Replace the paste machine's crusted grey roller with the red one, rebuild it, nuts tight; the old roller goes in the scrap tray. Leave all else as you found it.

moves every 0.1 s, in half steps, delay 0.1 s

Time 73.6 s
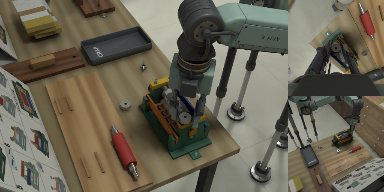C546 R525653385500600500410500543034e609616407

R500500500500602500486e503486505
R500498500500554500500
R500500500500502500500
R500500500500448500500
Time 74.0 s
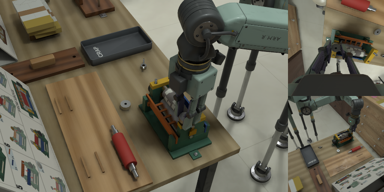C546 R525653385500600500435500576026e610614407

R500500500500408500500
R500500500500394500500
R500500500500390500500
R502500499500390500500
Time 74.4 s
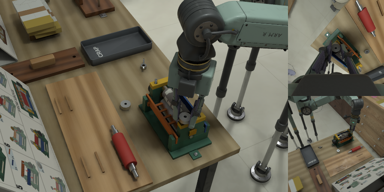C546 R525653385500600500401500513025e610609409

R502500499500390500500e504466514
R502500499500392500500e500482506
R502500499500388500500e502498501
R502500499500390500500
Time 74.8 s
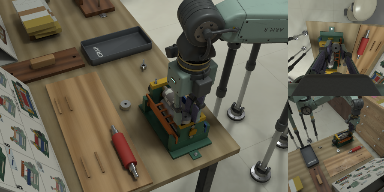C546 R525653385500600500424500435025e611606411

R502500499500390500500e500500500
R502500501500392500500
R502500501500390500500e499502498
R502500501500392500500e499506496
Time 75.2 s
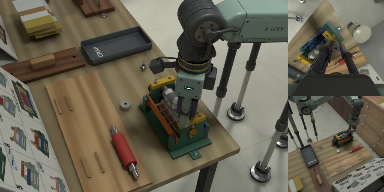C546 R525653385499600500496500400025e611605411

R501500502500390500500e498498501
R501500502502392499500e498504499
R501500502502392499500
R501500502500392500500e499506496
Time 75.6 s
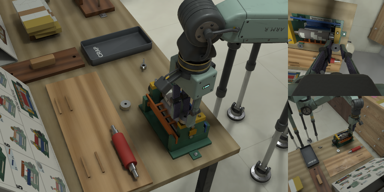C546 R525653385500600500571500430025e611605411

R501500502500390500500
R501500502500390500500e499494502
R501500502500390500500e499504498
R501500502500390500500
